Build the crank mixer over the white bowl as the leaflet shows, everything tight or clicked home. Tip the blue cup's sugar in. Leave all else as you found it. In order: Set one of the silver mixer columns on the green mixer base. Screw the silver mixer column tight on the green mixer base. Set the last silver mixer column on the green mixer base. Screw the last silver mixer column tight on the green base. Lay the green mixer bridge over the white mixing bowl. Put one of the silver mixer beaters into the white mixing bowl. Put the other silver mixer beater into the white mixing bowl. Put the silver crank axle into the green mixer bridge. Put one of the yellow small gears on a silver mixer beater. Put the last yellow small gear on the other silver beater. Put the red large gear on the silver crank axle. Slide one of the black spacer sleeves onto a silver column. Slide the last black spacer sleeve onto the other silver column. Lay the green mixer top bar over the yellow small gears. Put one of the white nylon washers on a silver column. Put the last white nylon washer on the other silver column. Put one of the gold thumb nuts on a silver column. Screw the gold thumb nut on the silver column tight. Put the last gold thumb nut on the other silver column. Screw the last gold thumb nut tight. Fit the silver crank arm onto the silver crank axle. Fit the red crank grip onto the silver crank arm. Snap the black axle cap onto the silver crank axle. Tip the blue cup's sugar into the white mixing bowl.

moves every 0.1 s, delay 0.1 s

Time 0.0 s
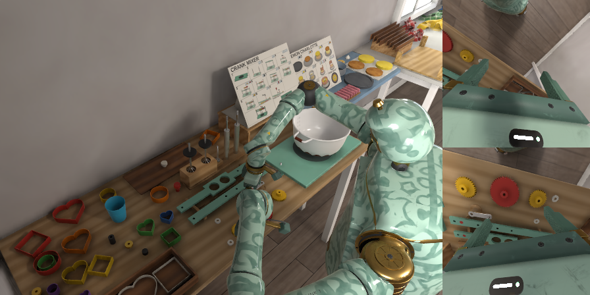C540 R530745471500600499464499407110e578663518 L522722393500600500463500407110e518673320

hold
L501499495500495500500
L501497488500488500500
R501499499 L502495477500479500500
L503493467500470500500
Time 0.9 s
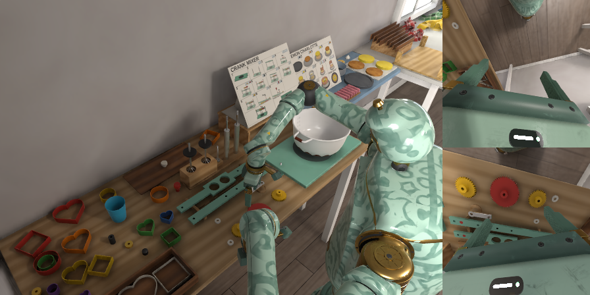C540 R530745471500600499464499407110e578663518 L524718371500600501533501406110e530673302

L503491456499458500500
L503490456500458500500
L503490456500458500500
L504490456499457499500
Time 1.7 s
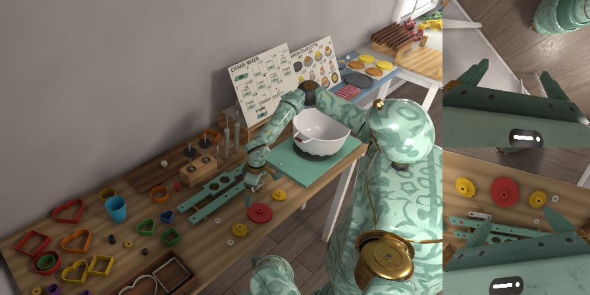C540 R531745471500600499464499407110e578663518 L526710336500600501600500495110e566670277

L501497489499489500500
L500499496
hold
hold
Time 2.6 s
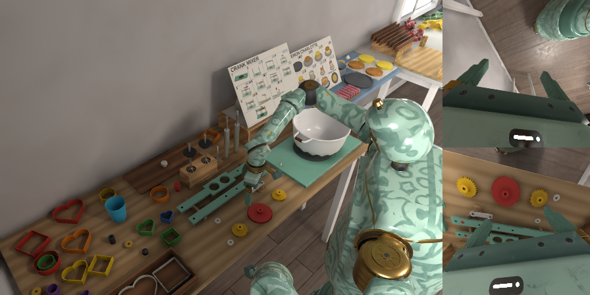C540 R531745472500600499463499407110e579663519 L525709332500600500599500514110e570670277

B517496473
R500500501 B520495468
B523494464
B525494461
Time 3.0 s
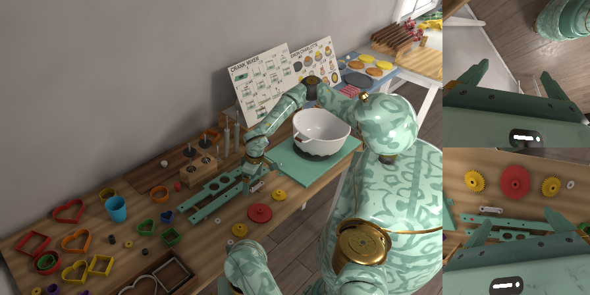C540 R530745486500600499455499411110e582663527 L512709346500600500600500505110e554670286

B527494457
B528493455
B529493455
B529493455
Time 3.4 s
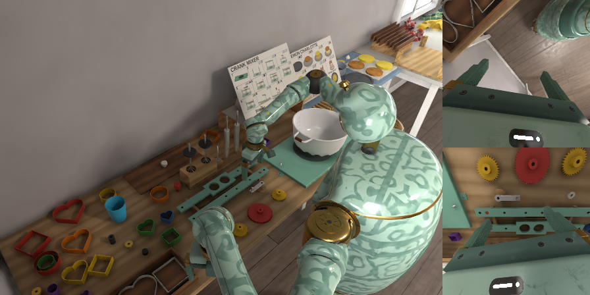C540 R532745505500600499443499418110e589663539 L496709369500600500600500491110e530670303

B527493456
B525493459
B524494463
B521495467
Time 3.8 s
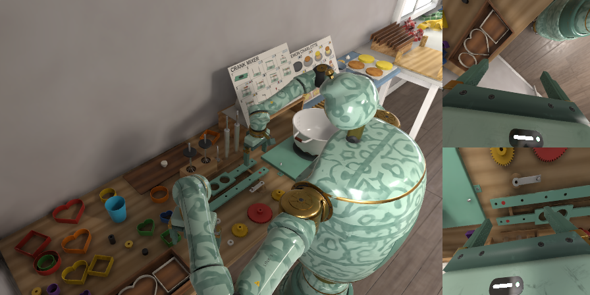C540 R536745523499600499433499426110e597663550 L483709394500600500598500478110e507670324

B518496472
B514497479
B509498485
B505499491
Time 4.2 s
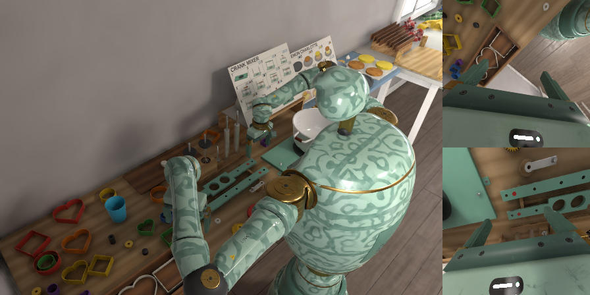C540 R540745534499600499427499431110e603663556 L476709409500600500596500471110e494670339

hold
hold
hold
hold
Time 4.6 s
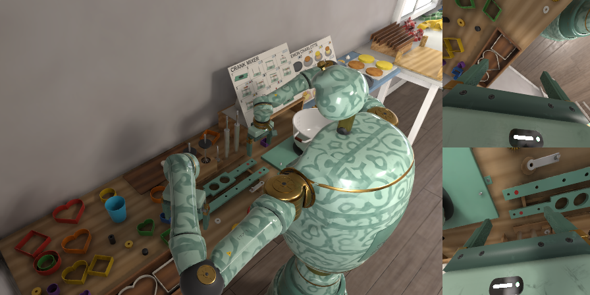C540 R541745535499600499427499432110e604663557 L476709411500600500595500470110e492670342

hold
R498493503500503500491
R494484508500508500472
R491475513500513500500
R488468517500516500477
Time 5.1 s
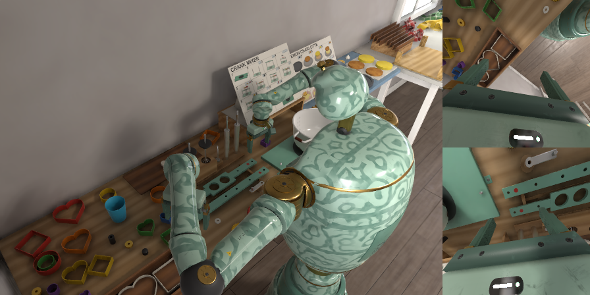C540 R539742537500600499423499436082e604661557 L476709411500600500595500470110e492670342

R485462520500519500500
R484459521500521500477
R484458522500521500500
R484460523501522500497
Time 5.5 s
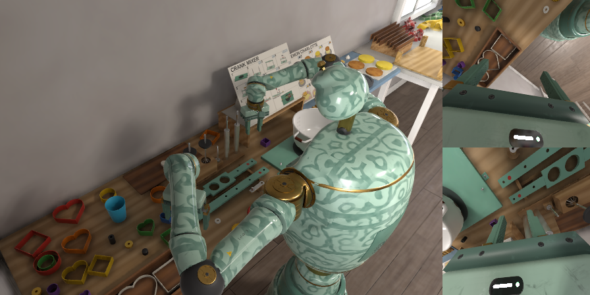C540 R534728545500600499410499457044e603654555 L476709411500600500595500470110e492670342

R480469528501527500500
R476481533500532500500
R475491534500532500500
R477497530501529501500
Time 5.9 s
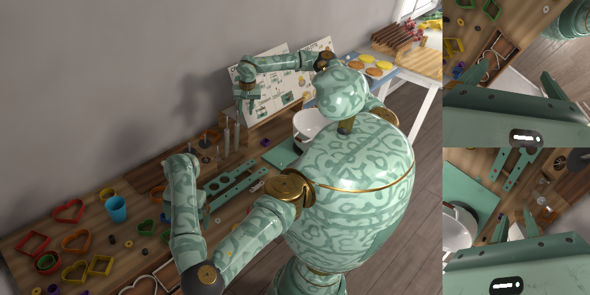C540 R526713556500600499400500495032e595650550 L476709411500600500595500470110e492670342

R483499523502521501500
R490500514501513500500
R496500507501507500500
hold
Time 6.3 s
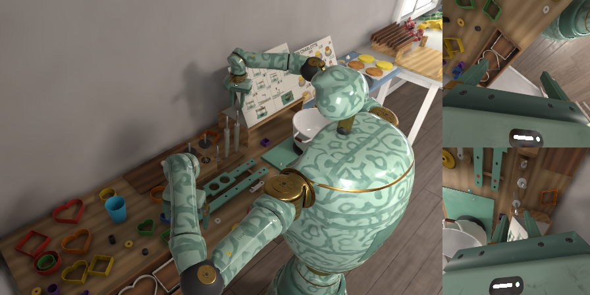C540 R516712568500600499406501535032e584654544 L476709411500600500595500470110e492670342

R500501501
hold
hold
hold
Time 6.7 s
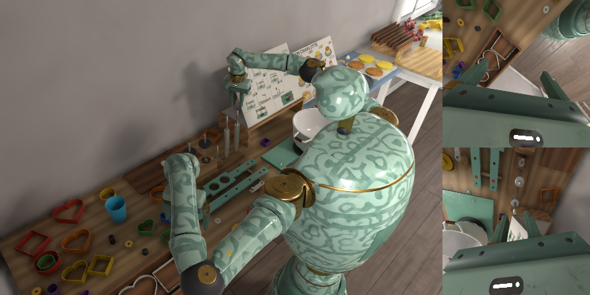C540 R516712569500600500407500536032e584654544 L476709411500600500595500470110e492670342

hold
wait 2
R504506500
R506515501
R505524501
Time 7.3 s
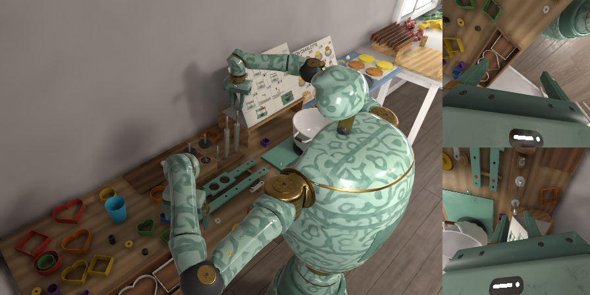C540 R517713569500600500407500536032e585655545 L476709411500600500595500470110e492670342

R502530501
R500533500
R500531500
R500525500
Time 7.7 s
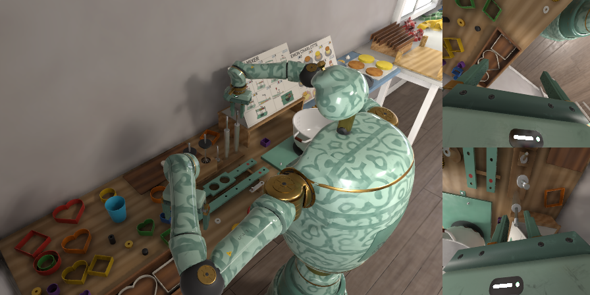C540 R518728569500600500407500536032e586661547 L476709411500600500595500470110e492670342

R500518500
R500513500
R500509500
R501505499
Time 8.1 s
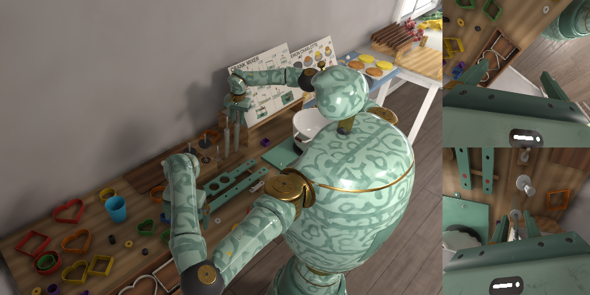C540 R518736569500600500407500536032e585666547 L476709411500600500595500470110e492670342

hold
hold
R500499500500500500468
hold
hold
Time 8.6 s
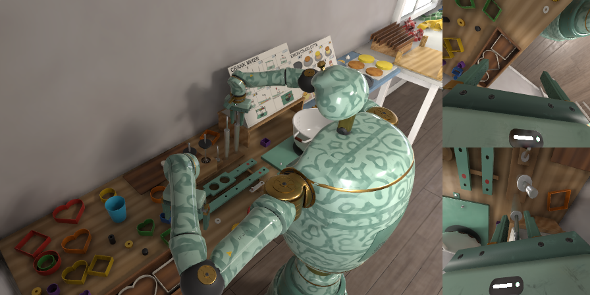C540 R518736569500600500407500536032e585667548 L476709411500600500595500470110e492670342

hold
hold
hold
R501490500
R501479500
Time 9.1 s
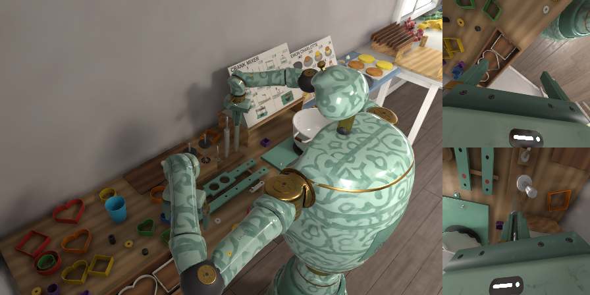C540 R518736569500600500407500536008e585667548 L476709411500600500595500470110e492670342

R504468501
R508460502
R513452505
R517450506500501500500
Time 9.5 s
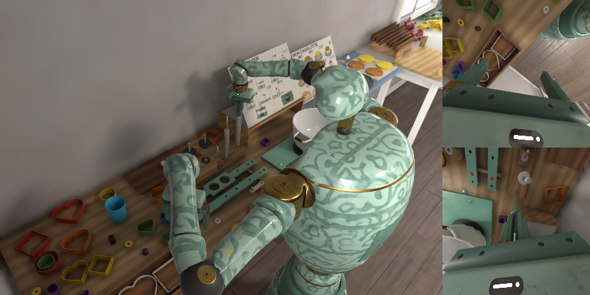C540 R519724570500600500407500536008e588659548 L476709411500600500595500470110e492670342

R525454509
R533462513500501500500
R542474517499502500500
R549484519499502500500
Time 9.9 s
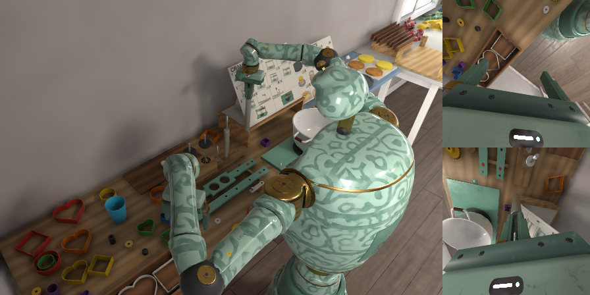C540 R532703575500600500407500538008e598648551 L476709411500600500595500470110e492670342

R551488520500502500500
R551489520500502500500
R551489520500502500500
R551488520500502500500
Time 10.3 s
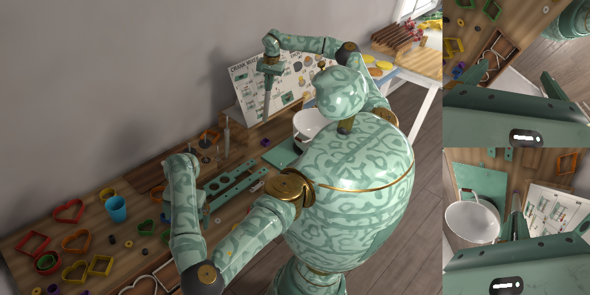C540 R554698584500600500409500540008e618643556 L476709411500600500595500470110e492670342

R551488520499503500500
R551490520
R551493521500502499500
R552496521501502499500
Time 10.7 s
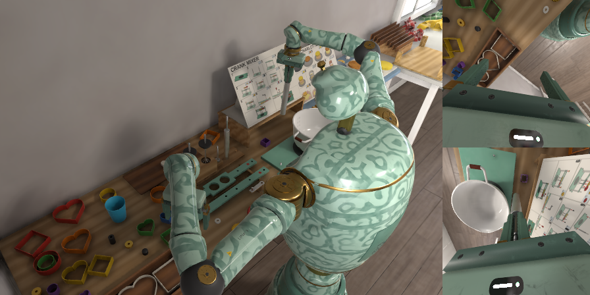C540 R576694594499600499410500543008e636642556 L476709411500600500595500470110e492670342

R552499520500502500500
R552500520500502500500e531511497
R552499521500502500500e527512497
R551499521500503500500
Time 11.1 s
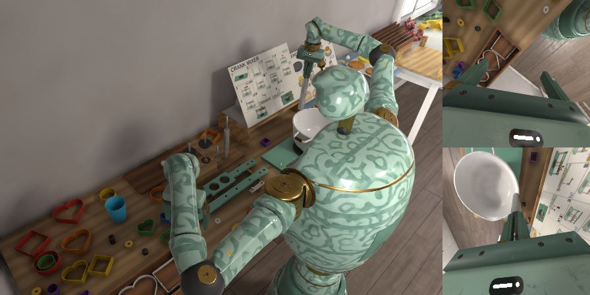C540 R598693603500600500411500546008e651645555 L476709411500600500595500470110e492670342

R551500521e520511497
R552500521500502500500
R551502521500502500500
R549507520501502499500
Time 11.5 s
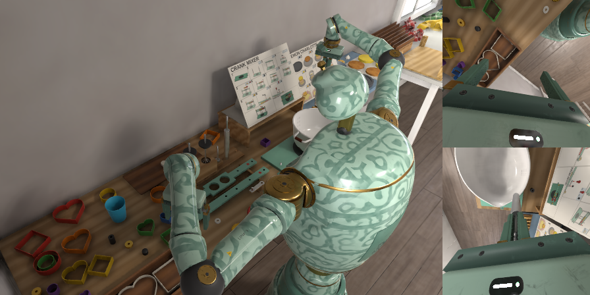C540 R618693611499600499413500549008e660650553 L476709411500600500595500470110e492670342

R541523517501502499500
R532539513
R528546512500501499500
R526546511500502500500
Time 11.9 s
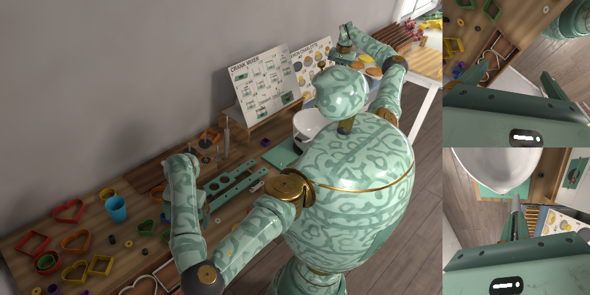C540 R637706619500600500414500551008e665656553 L476709411500600500595500470110e492670342

R524544509
R522539508
R517528506
R510517504
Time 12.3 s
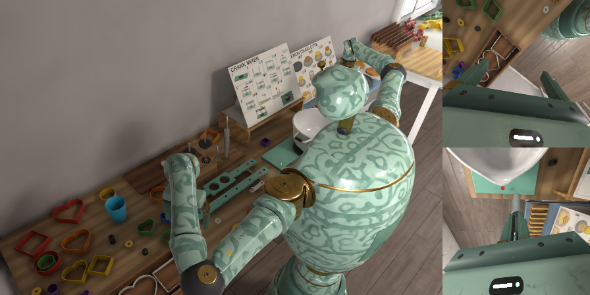C540 R646723623499600500415499552008e666664554 L476709411500600500595500470110e492670342

R505508502
hold
hold
R500499499500501500500
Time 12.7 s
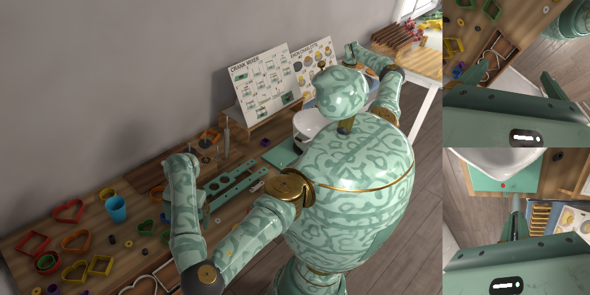C540 R649727624500600500415500552008e666665554 L476709411500600500595500470110e492670342

hold
hold
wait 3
R498499493
R495499486
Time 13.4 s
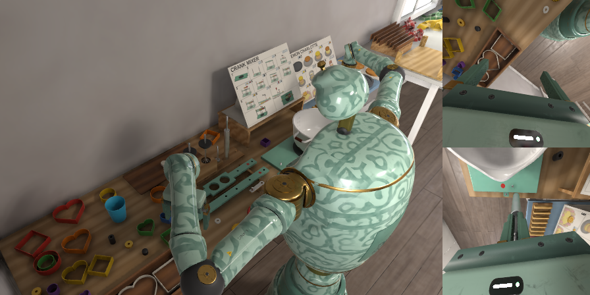C540 R649728624500600500415500553008e666665554 L476709411500600500595500470110e492670342

R493499481
R492501481
R494504487
R497506494499500500500
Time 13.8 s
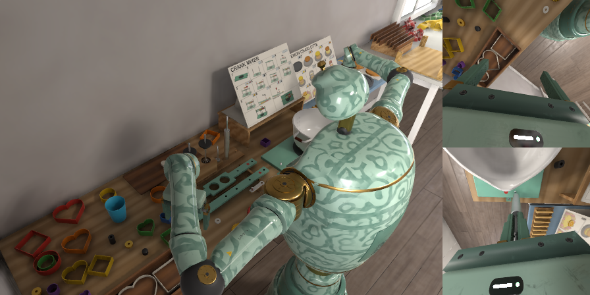C540 R646728617500600501415500553008e673667550 L476709411500600500595500470110e492670342

hold
R500500499
hold
hold
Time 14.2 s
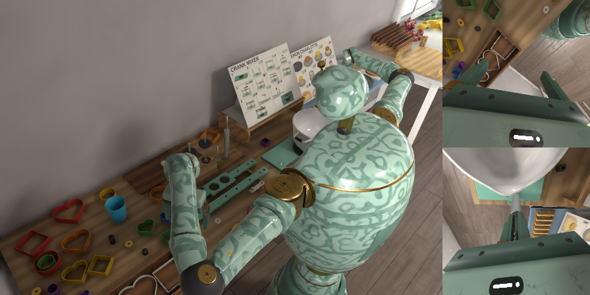C540 R646730616500600500415500553008e674668550 L476709411500600500595500470110e492670342

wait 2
R500499500
hold
R499501500
R499504500
R500505500
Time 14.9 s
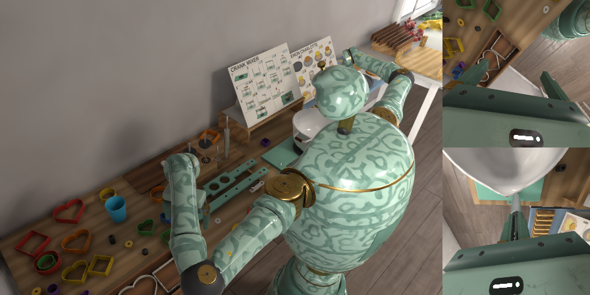C540 R646730616500600500415500553008e674668550 L476709411500600500595500470110e492670342

R501504500
hold
hold
R502499500
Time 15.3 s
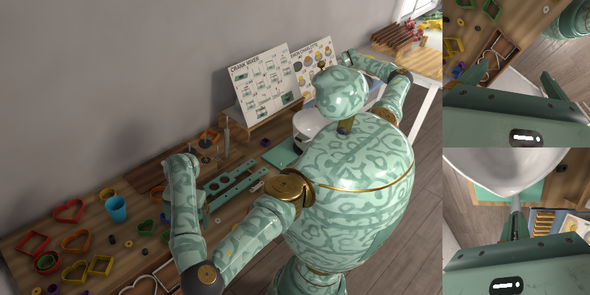C540 R645732616500600499415501553008e673668550 L476709411500600500595500470110e492670342

hold
hold
R501500500
R500501500
R500502500
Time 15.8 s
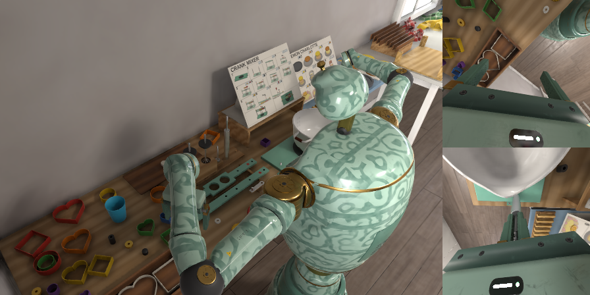C540 R645732616500600499415501553008e673668550 L476709411500600500595500470110e492670342

hold
hold
R500502500500522500500
R500502500500544500500
R501502500500551500500
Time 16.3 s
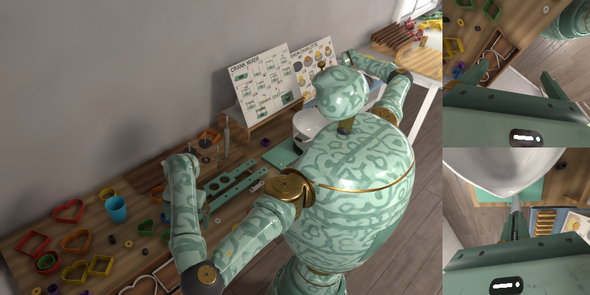C540 R645732616500600499423501564008e673668550 L476709411500600500595500470110e492670342

R500502500500551500500
R500502500500552500500
R500502500499552500500
R500502500499552500500
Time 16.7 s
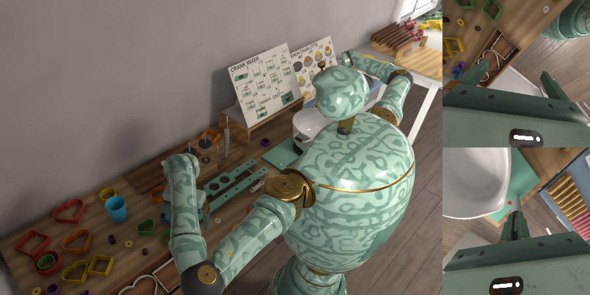C540 R645732616500600500490500600008e673669550 L476709411500600500595500470110e492670342

R500502499499553500500
R500502499499553500500
R500502499499552500500
R500501499499552500500
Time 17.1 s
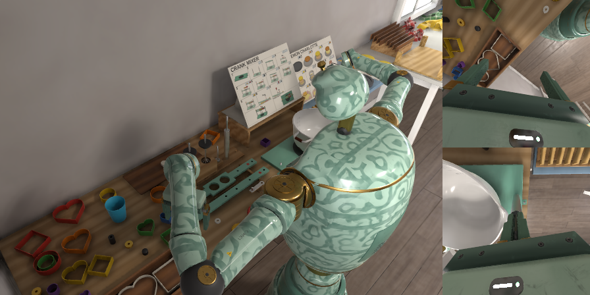C540 R645732616500600500557499582008e673670550 L476709411500600500595500470110e492670342

R500501499499552501500
R500501499499552501500e500498502
R499501499498552501500
R499501499498552501500
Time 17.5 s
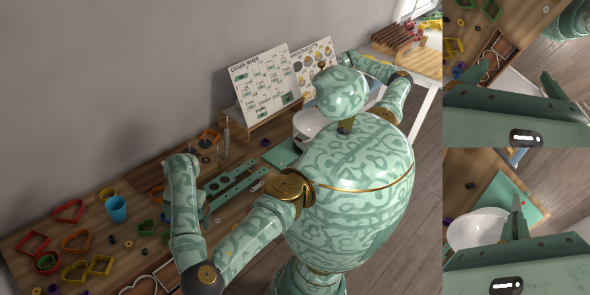C540 R645732616501600501598499518008e674670550 L476709411500600500595500470110e492670342

R499501499499552501500
R499501499499551501500
R499501499499551502500
R499501499499552502500
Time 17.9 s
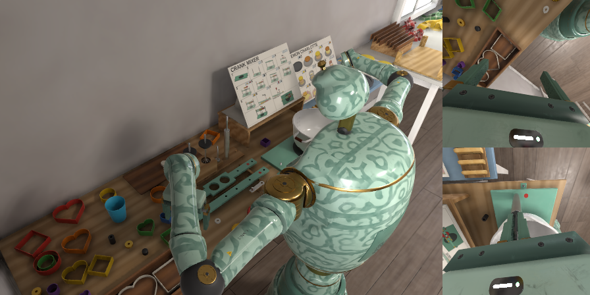C540 R645732616501600501575499434008e673670550 L476709411500600500595500470110e492669342

R499501499499551502500
R499501499499552501500
R499501500499551501500
R499501499499551501500
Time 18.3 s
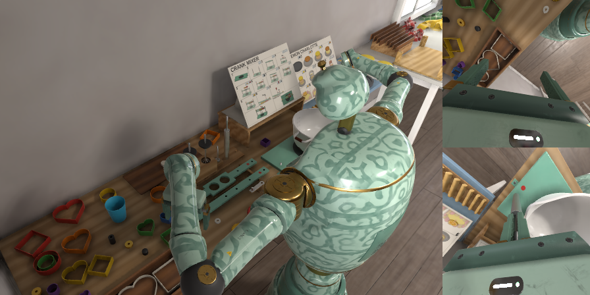C540 R645732616501600500506500400008e673671550 L476709411500600500595500470110e492669342

R499501499499552501500e501498500
R499501500499552501500
R499501500499551501500
R499501499499551501500
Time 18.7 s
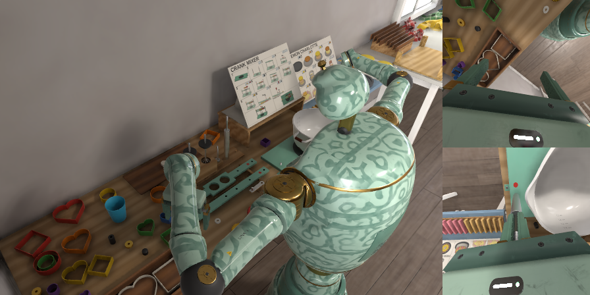C540 R645732616501600500441501420008e673671550 L476709411500600500595500470110e492669342

R499501499499548501500
R499501499499530501500
hold
hold
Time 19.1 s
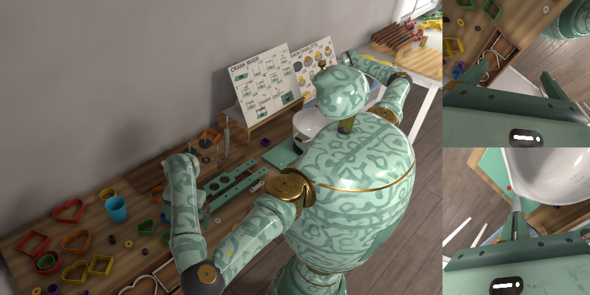C540 R645732616501600500402501481008e673671550 L476709411500600500595500470110e492669342

hold
R499502499500500501532
hold
hold
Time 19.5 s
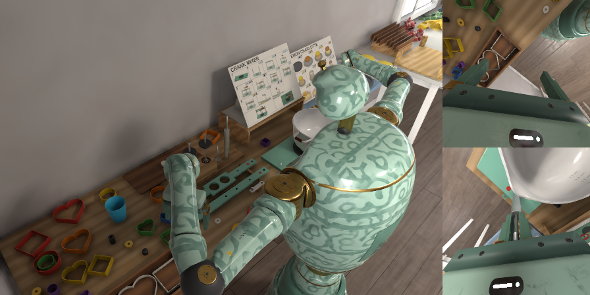C540 R645733616501600500401501483028e674671550 L476709411500600500595500470110e492669342

hold
R501501500
R501505500
R500506500500487500500
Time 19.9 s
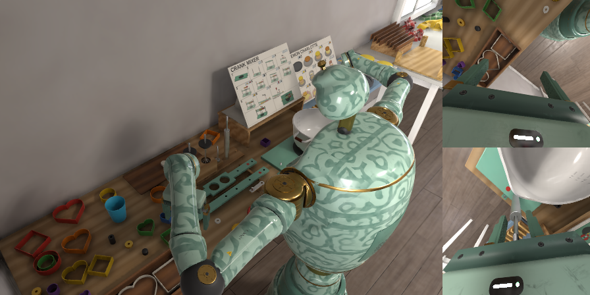C540 R645733616500600500401500483040e674672550 L476709411500600500595500470110e492669342

R500503500500465500500
R500500500500451500500
R500499500500447500500
R500500500501447501500
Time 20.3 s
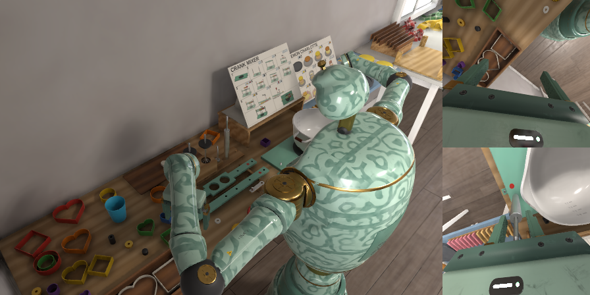C540 R645735616500600500425500433040e673672550 L476709411500600500595500470110e492669342

R500500500501446501500e501497500
R501499499501446500500
R500499500501446500500
R500500500501447500500
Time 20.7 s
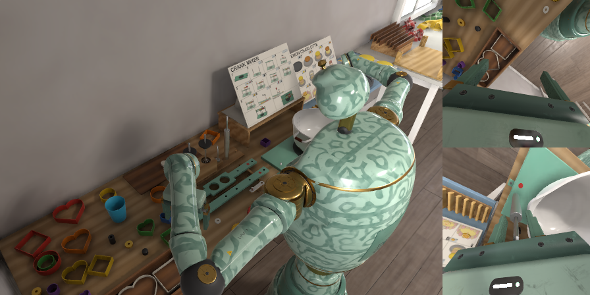C540 R645735616500600500499500400040e673671550 L476709411500600500595500470110e492669342

R500500500501447500500
R501500500501446500500
R501500500501446500500
R500499500501446500500
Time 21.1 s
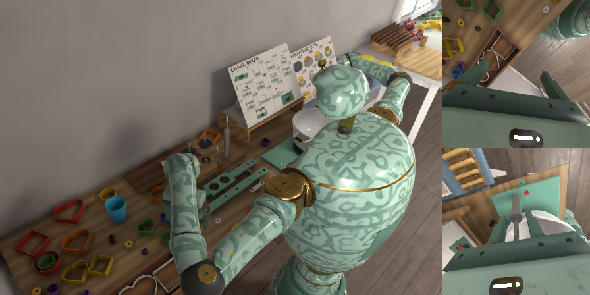C540 R645735616500600500565500424040e673671550 L476709411500600500595500470110e492669342

R500499500501446500500e499496501 Le501500500
R500500499501446500500
R500499499501446500500
R501499500500446500500
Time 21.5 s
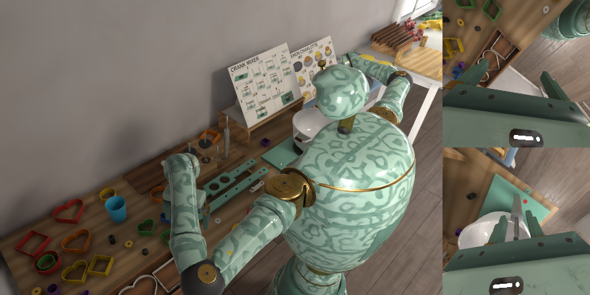C540 R645735616500600500600500497040e673670550 L476709411500600500595500470110e492669342

R500500500500447500500
R500500500501446500500
R500499500501446500500
R501499500501446500500
